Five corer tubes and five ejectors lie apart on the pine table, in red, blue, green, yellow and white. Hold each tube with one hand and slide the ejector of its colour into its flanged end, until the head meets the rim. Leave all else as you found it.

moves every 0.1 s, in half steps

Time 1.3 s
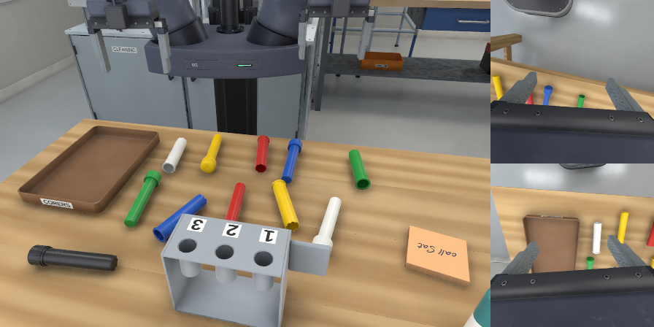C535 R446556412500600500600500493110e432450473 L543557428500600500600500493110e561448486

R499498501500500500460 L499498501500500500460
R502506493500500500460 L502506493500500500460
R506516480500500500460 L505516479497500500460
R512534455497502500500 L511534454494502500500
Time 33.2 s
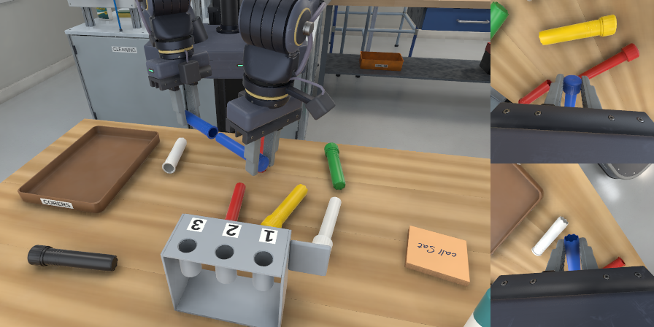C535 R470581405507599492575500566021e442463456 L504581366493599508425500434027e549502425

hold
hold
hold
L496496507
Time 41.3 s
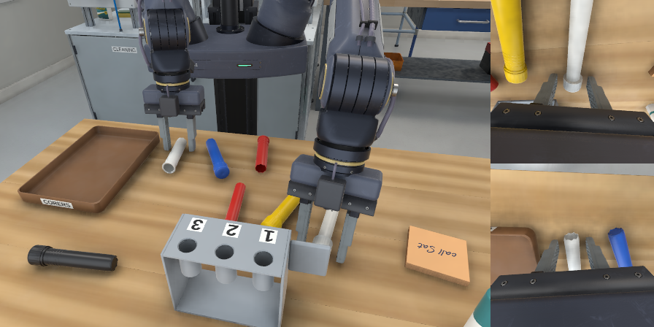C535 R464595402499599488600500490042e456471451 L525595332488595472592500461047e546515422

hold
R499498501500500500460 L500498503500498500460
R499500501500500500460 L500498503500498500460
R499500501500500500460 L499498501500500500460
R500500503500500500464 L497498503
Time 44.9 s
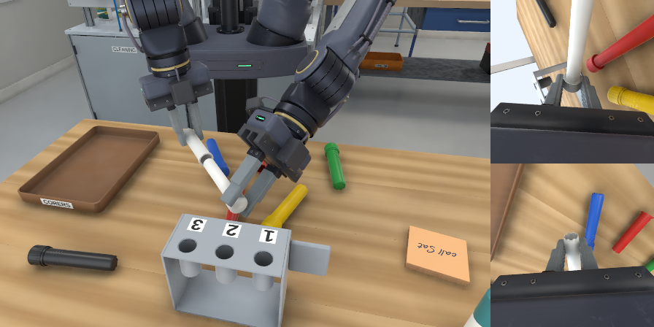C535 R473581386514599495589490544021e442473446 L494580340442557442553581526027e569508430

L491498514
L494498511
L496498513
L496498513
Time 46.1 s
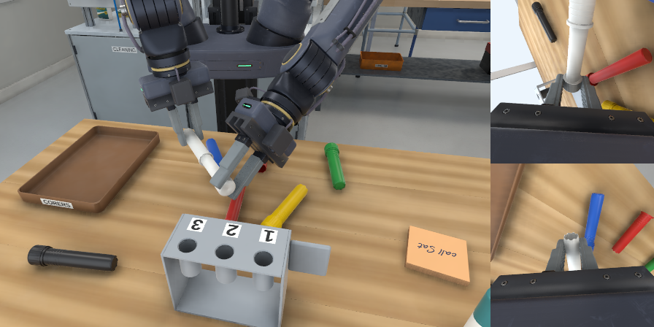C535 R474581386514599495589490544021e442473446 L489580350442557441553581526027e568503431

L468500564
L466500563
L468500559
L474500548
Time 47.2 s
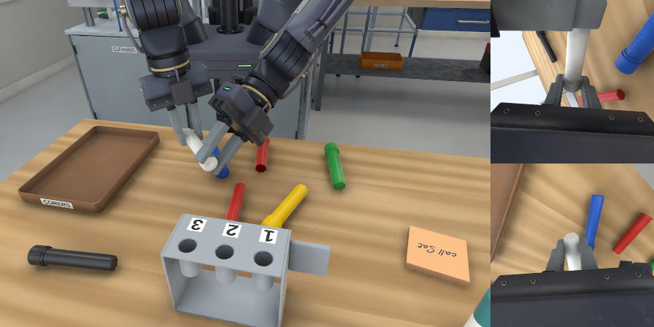C535 R473581387514599496589490544021e442473446 L482580365442557441553581526026e565495433

hold
hold
hold
hold
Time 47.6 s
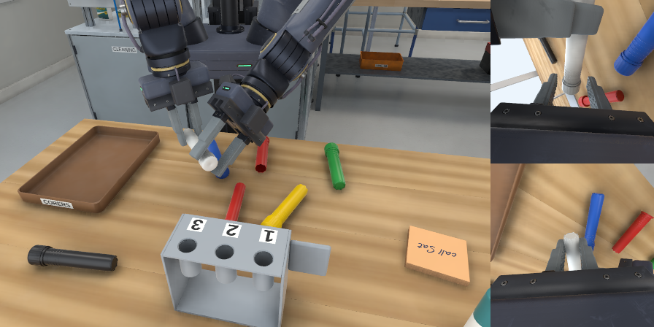C535 R473581386514599495589490544021e442473446 L482580365442557442553581526046e565495433

R496502499499500501500 L504498496
R489506494496500504500 L512494486
R483518488493500510500 L519494476500502494500
R478534485490500513500 L525494468499504487500
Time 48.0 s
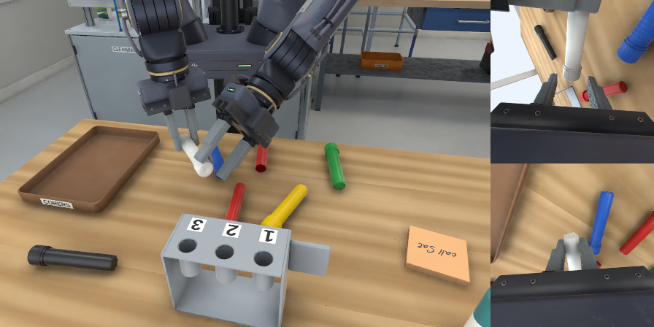C535 R471584384509599492590496544021e444474446 L485579361443558442555579525046e566495433

R480546486491500511500 L522502462499512470500
R489552494 L516512456500520448500
R494546500 L509514452501530429500
R497532503 L511512448507536421500e343474490
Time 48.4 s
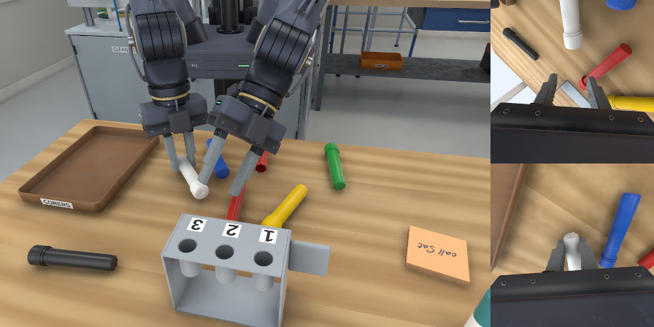C535 R469594383505599489590500544021e447480442 L488582352461578451585551513046e546486432

R500516503499500499521 L515510449513540421500e370518484
L516510454515542427500
L515510463515536441500
L509506475513526459500
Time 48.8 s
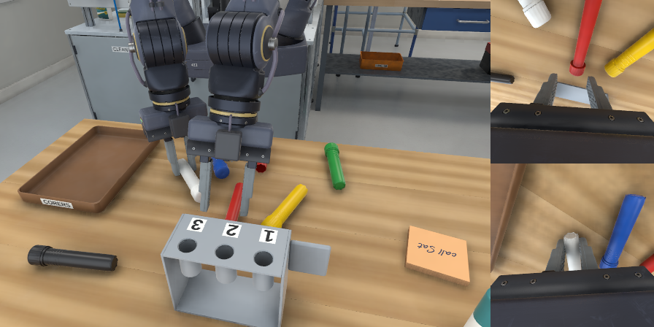C535 R469595383506599489590500544028e447481441 L491584342491594468599506490046e524493428

L504504487509516478500
hold
L501500501
hold
hold
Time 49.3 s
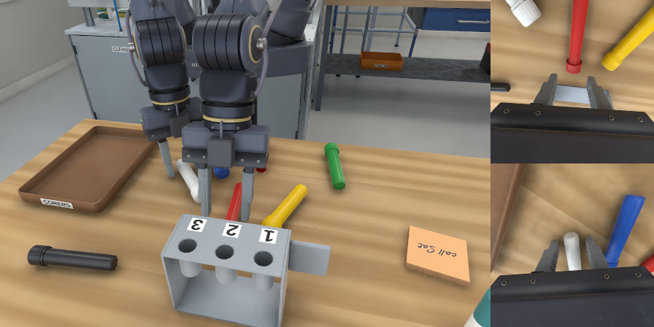C535 R469595383506599489590500544042e447481441 L492585341495595471599500485046e521499426

L500514503
L501530501
L501540501
L501538501
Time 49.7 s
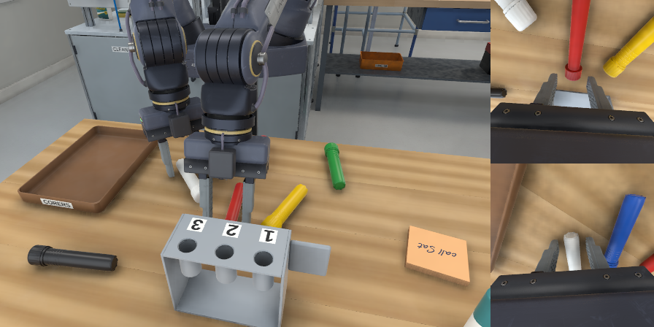C535 R469595383506599489590500544042e447481441 L492590341495596471599500485046e520502425

L501530501
L501516501
L500506503
hold
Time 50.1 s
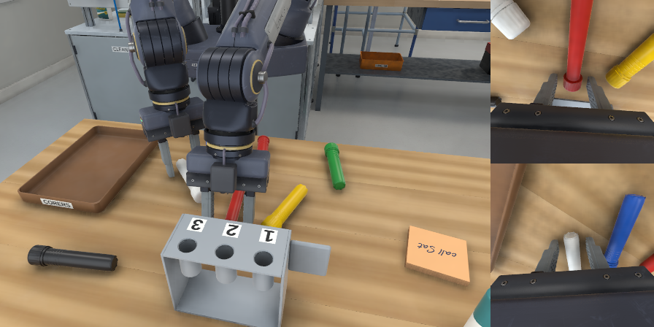C535 R469595383506599489590500544042e447481441 L492595341495595471599500485046e520505425

hold
L500498503499500499460
L500500503499500499460
L499500501500500500460
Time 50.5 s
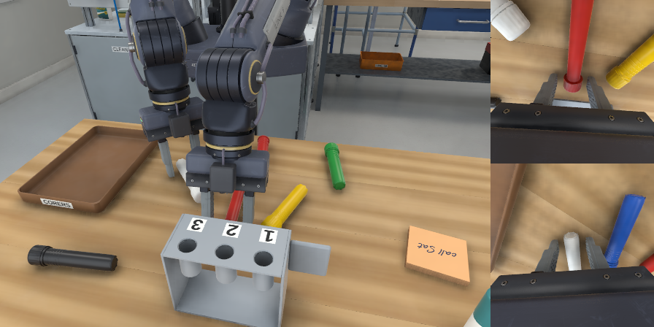C535 R469595383506599489590500544042e447481441 L492595341496595470599500485046e520505425

hold
L501498501500500500460
hold
hold
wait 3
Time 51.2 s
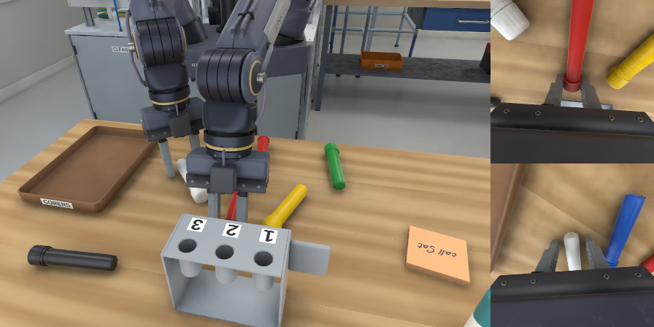C535 R469595383506599489590500544042e447481441 L492595340496595470599500485026e520505425

R499486501 L500484503
R501470501 L500466503
R508454503501504501500 L506440500497496503500
R521452505504510501500 L516422496493490507500
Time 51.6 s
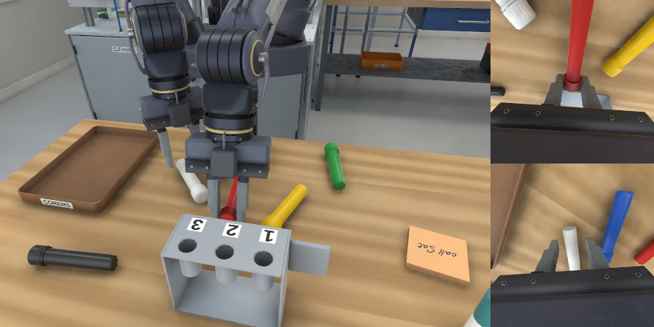C535 R470589383505599489591500542042e447478443 L493587340495595469599501487026e521501426

R548464507510520499500e539500509 L543418481486472517500
R575484511516530499500e561522500 L570428466478456529500
R597496512520538503500e572542494 L597448454470444543500
R606498512521544505500e575556491 L608460448464438555500
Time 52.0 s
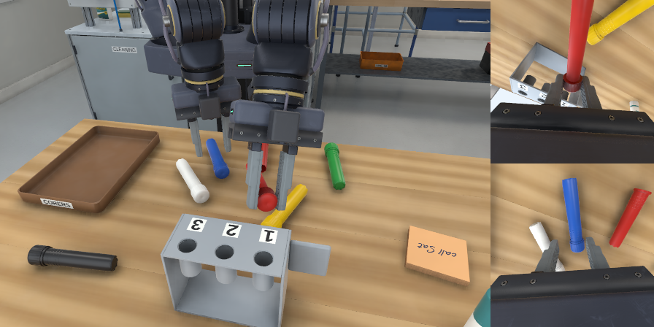C535 R487585384503600500598497519042e458480444 L509573332487585449595526518026e532488429

R604500513521544505500 L608470451465440559500
R592500512518540505500 L597470454469448557500
R569498508513530504500 L574476465479464545500
R545498506508520503500 L548484478485478531500
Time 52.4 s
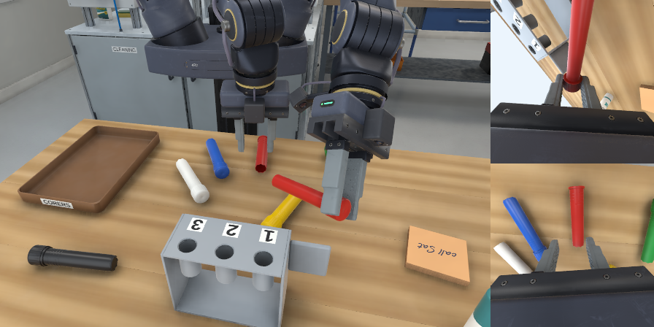C535 R504585386501599511600500493042e471493443 L527568323478567429569562538026e551488431

R518498505 L520490492493490515500
hold
hold
hold
R500500503
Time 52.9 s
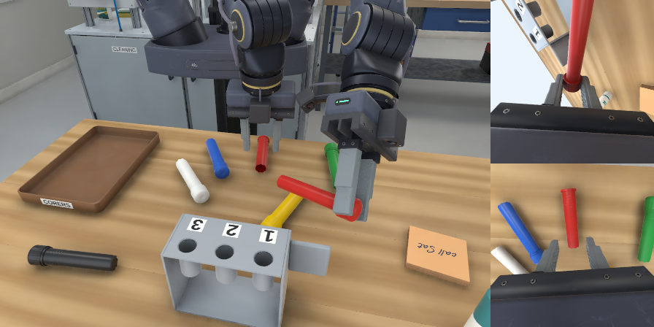C535 R506585386501599512600500491042e472495443 L529568322478565427565566538026e555489432

hold
hold
L494498503
hold
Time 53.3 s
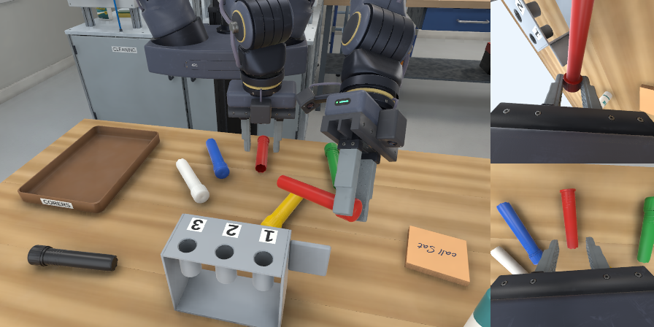C535 R506585386501599512600500491042e472495443 L529568322478565427565566538026e555490432

hold
R499500501
hold
R497508503
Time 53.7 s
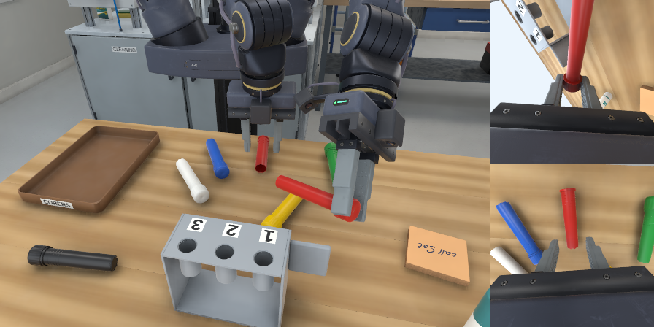C535 R506586386501599512600500491042e472495443 L528568322478565427565566538026e555489432

R497520503
R497534503
R499538501
R499534501
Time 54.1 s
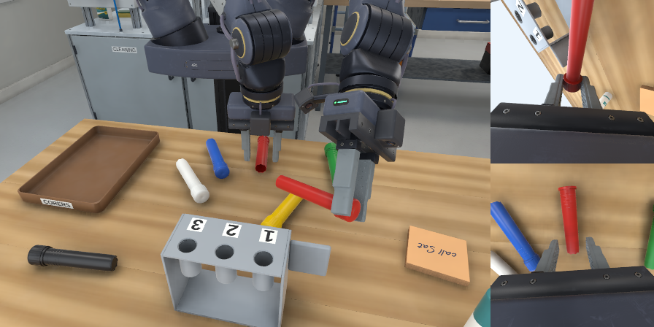C535 R506592386501599512600500491042e473499442 L528568322478565427565566538026e555489432

R499522501
R499512501
hold
hold
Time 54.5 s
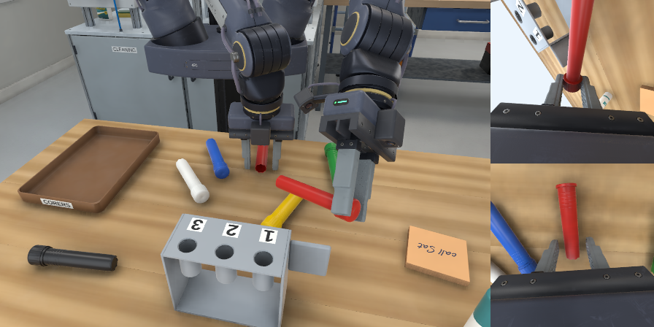C535 R506596386501599512600500491042e473501441 L528568322478565427565566538026e555489432

R497498503500500500460
R497498503500500500460
R497500503500500500460
hold
R500498503500500500470
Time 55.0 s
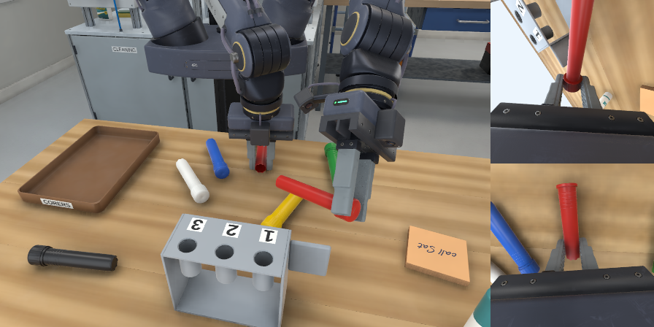C535 R506596386501599513600500491021e473501441 L528568322478565427565566538026e555489432

hold
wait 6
R496498501
hold
hold
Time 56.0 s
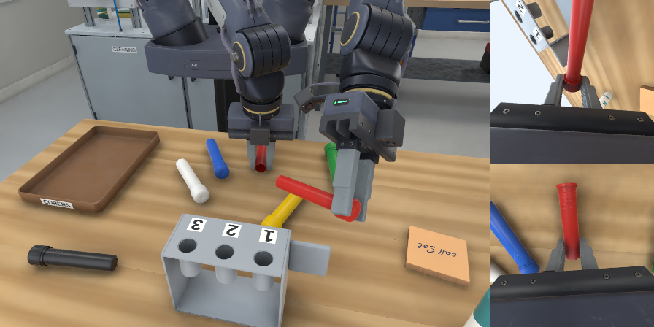C535 R506596386501599513600500491021e473501441 L528568322478565427565566538026e555489432

hold
R499484501
R499466501
R496444501499506499500
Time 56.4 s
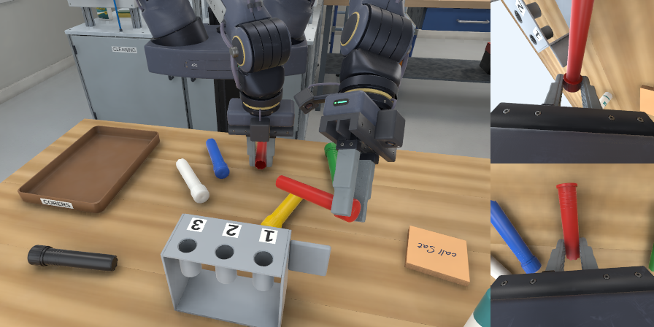C535 R506592386501599512600500491021e473499442 L528568322478565427565566538026e555489432

R491432503499514499500
R483438497500534497500
R473456492500556497500
R465480489501574496500 L496498504
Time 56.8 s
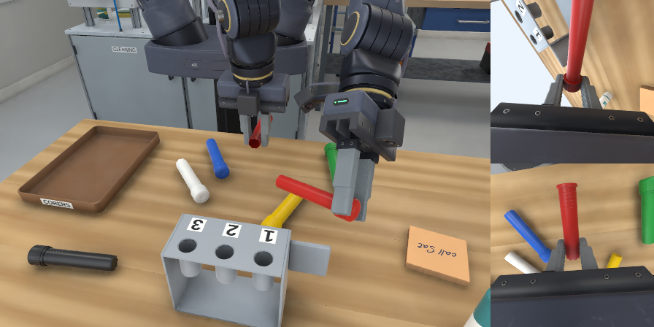C535 R503581385505599511595499468021e469490444 L528568322478565427565566538026e555489432

R461490488503584492500 L490498507
R459498487504588490500 L480498511
R459498487507588490500 L474496514
R459498487510590490500 L470496518
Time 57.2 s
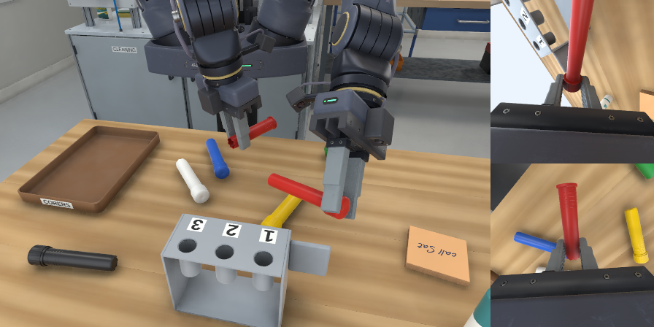C535 R495580382517598508557496418021e463485444 L525568324478565427565566538026e553488432

R459496487512588489500e480490497 L469496519
R459498487516586488500 L469496519
R459496487517586486500 L469496519
R459498487520586486500 L467498518
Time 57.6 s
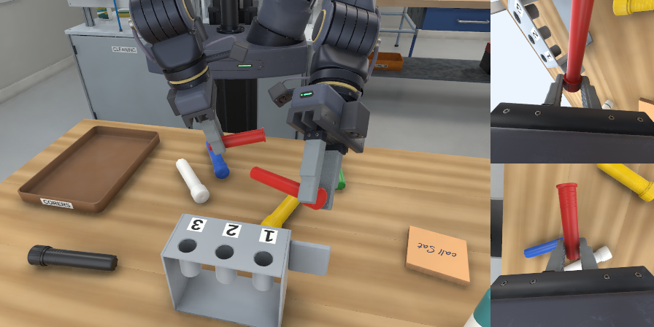C535 R486580379529596503497504400021e458482443 L519568328478565427565566538026e548484433

R459498487523586486500 L467498518
R459498487524580485500 L470496518
R465496487524572485500 L471496516
R473498492519556488500 L476498515
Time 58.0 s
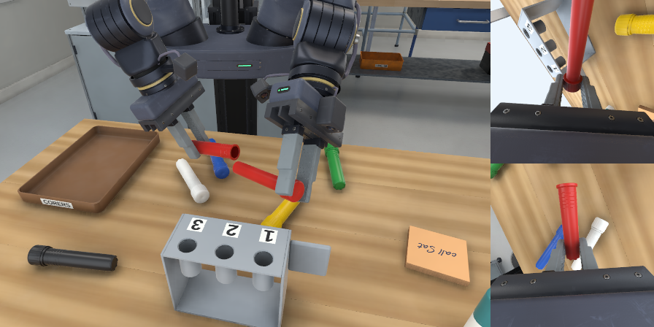C535 R478579375540592499444524421021e452482442 L513567331478565427565566538026e543481434

R483498497513536493500 L481500515
R492498500506516497500 L487500515
L488502514
L491502511
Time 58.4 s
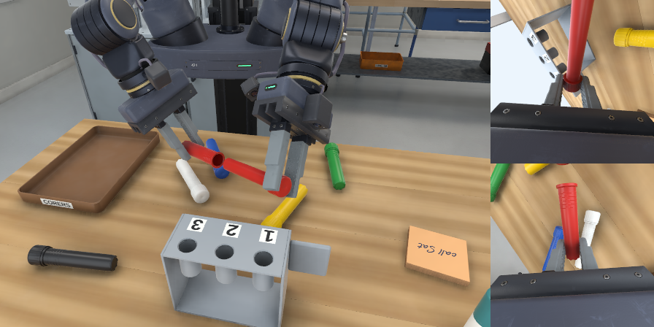C535 R476579375543590498433530433021e451482441 L509568334478565427565566538026e540480435

L493500507
L497498506
hold
hold
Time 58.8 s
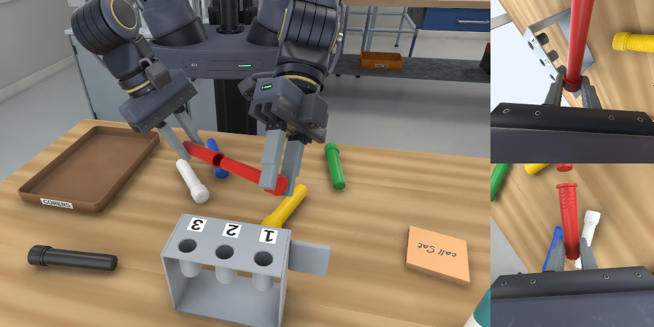C535 R476579375543590498433530432021e451482441 L509568334478565427565566538026e539479435

hold
L499498501
L497498503
L494500506
L491502511501500501500
L490502513
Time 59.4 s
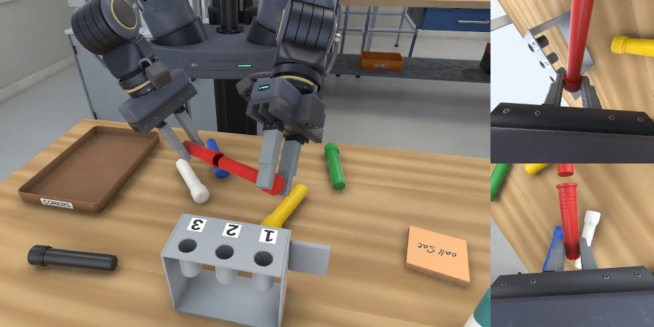C535 R476579375543590498433530432021e451482441 L507569336477565428565566539026e538479435

L490500513
L491500511
L491500511
L491500511
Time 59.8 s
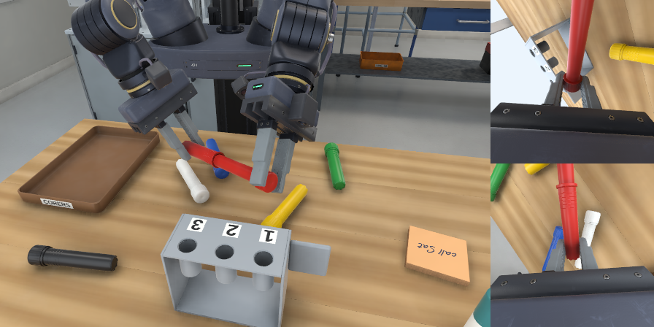C535 R476579375543590498433530432021e451482441 L506569337477565428565566539026e537478435

L493500510
hold
hold
L497498503
hold
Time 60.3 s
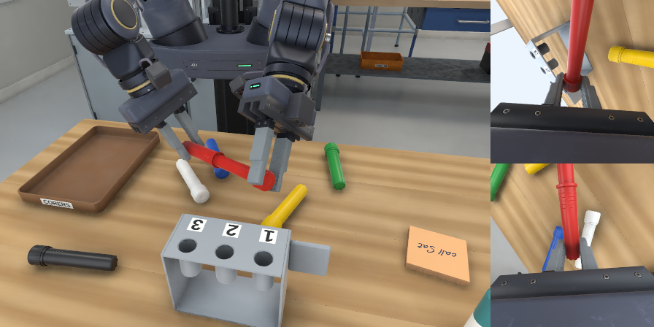C535 R476579375543590498433530432021e451482441 L505569338477565428565566539026e536478436

L497498506
L491500514
L480504525
L467508538
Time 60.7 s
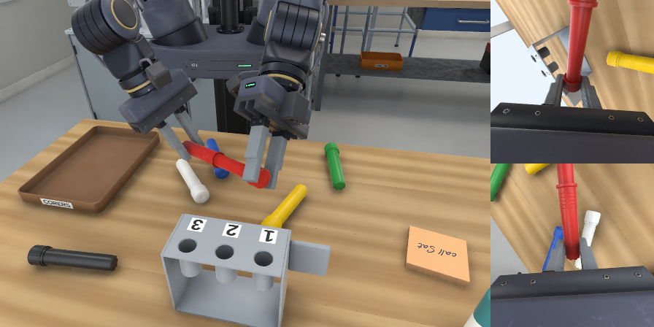C535 R476579375543590498433530432021e451482441 L503570341477565428565566539026e534476436

L460510547
L455512554
L454512553
R503496497 L457512547
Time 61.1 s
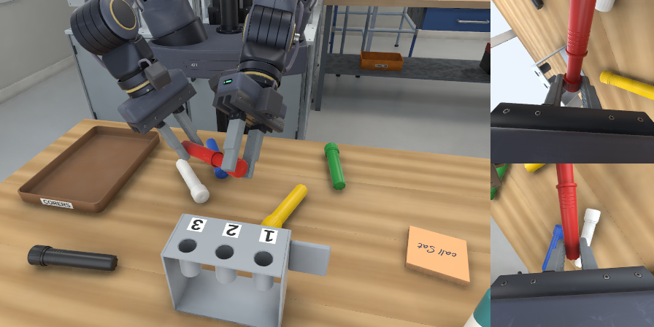C535 R476580375542591498433530432021e451482441 L494572350478565427564566539026e525473440

L465510539
L475508529
L484504521
hold
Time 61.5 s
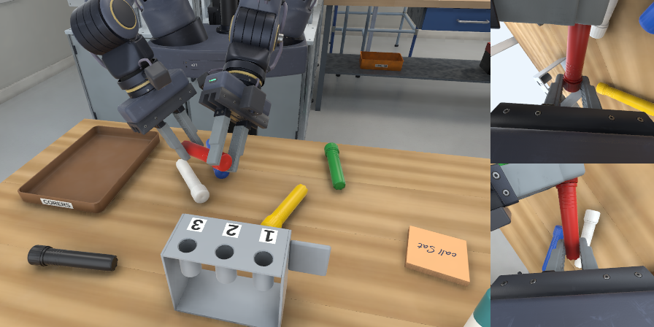C535 R476579375543590498433530432021e451482441 L490574356478565427565566539026e520472441

hold
hold
L496500504501500501520
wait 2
L497500506
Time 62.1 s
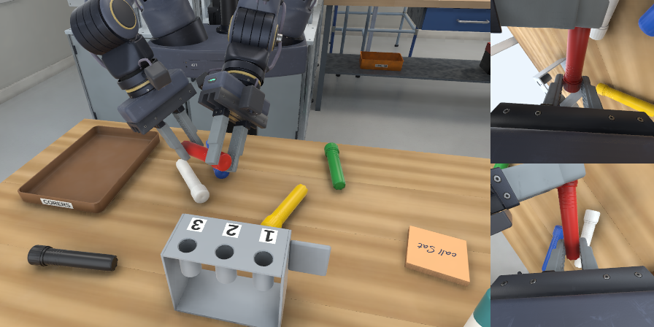C535 R476579375543590498433530432021e451482441 L489574356478565427564566539036e520472441

hold
hold
L506496497
L514490492
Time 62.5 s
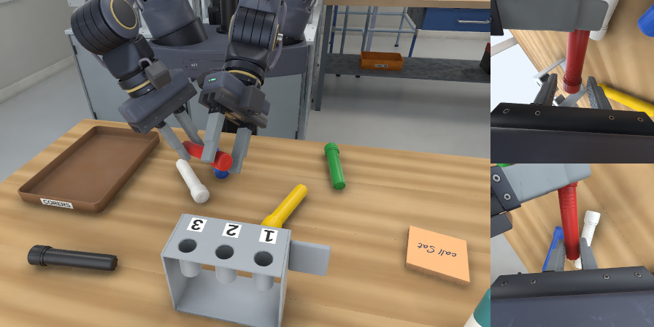C535 R476579375543590498433530432021e451482441 L490574356478565427564566539046e520472441

R494498494497496503500 L524480485
R486498480493488510500 L532470478
R470504457488474522500 L530458474
R455514430484460535500 L525448471
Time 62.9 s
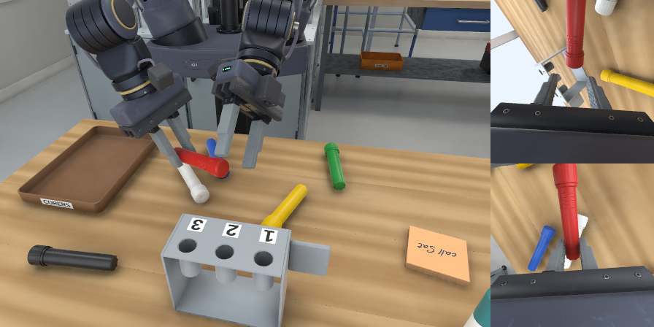C535 R472580368533594497440519422021e452486440 L496567351477565427564566539046e526470442

R449526421482454539500 L520438469
R455542433485460534500 L522434468
R470552454490472521500 L519442473
R485556479494486511500 L513458482
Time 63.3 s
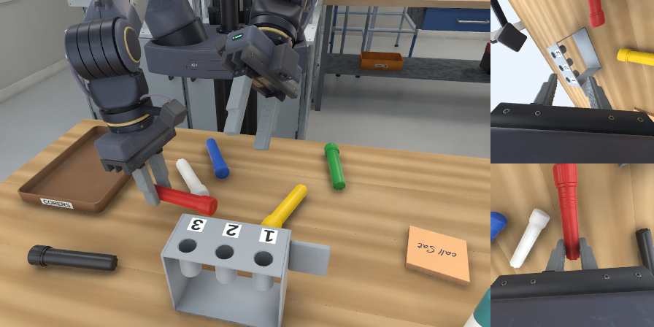C535 R464589355513599495460501408021e453503433 L500555344477565428564566539046e530467445

R496546496 L506478492
R499532501
R499518504500500500519 L501496501
hold
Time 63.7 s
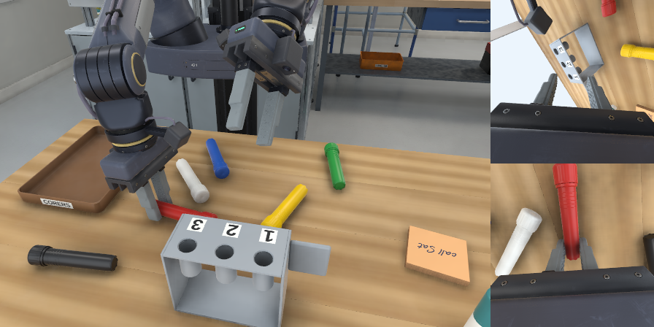C535 R464596355512599495461500408021e454509431 L501553343477565428564566539046e531466445

R500500503
hold
hold
hold
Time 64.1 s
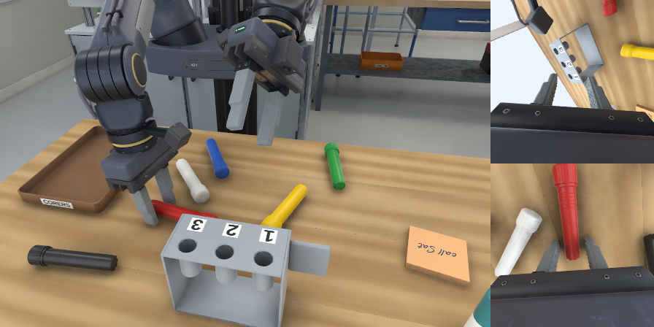C535 R464596355512599495461500408040e454509431 L501553343477565427564566539046e531466445

hold
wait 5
L501496501
hold
hold
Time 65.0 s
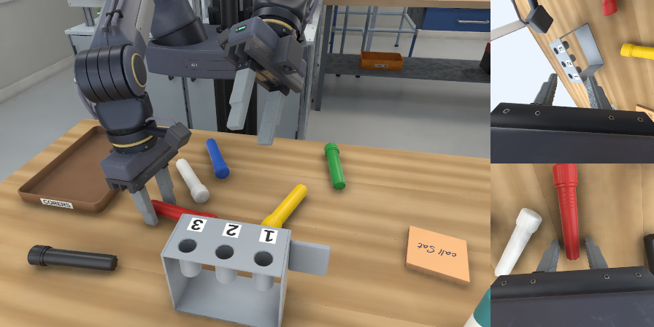C535 R464596355512599494461500408040e454509431 L501553343477565428564566539046e531466445

hold
R499486501
R497468503
R496438507
R488416514
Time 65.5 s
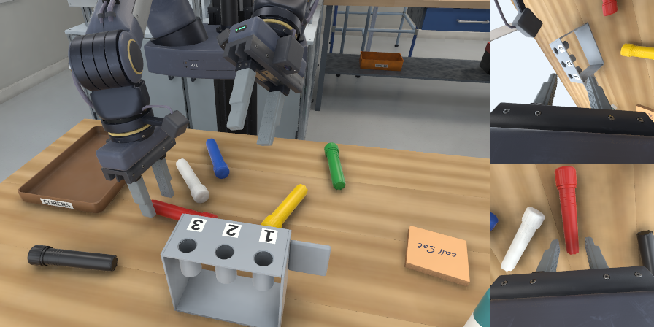C535 R463589355512599494460500408040e453504432 L501553343477565428564566539046e531466445

R470406526 L500498503
R451410542e491410534
R440420553e487412538
R438434554
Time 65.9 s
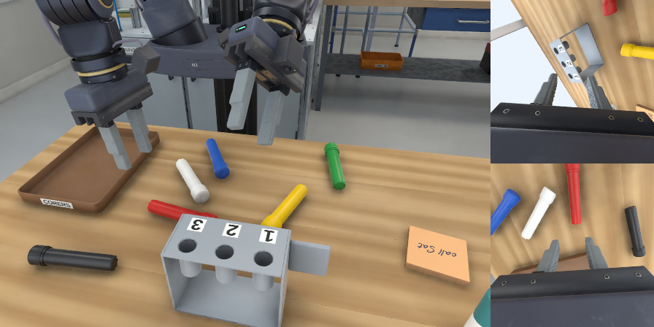C535 R454571362513599494460499408040e452485440 L501553343477565428564566539046e531466445

R450456543
R470474526
R486486514
hold
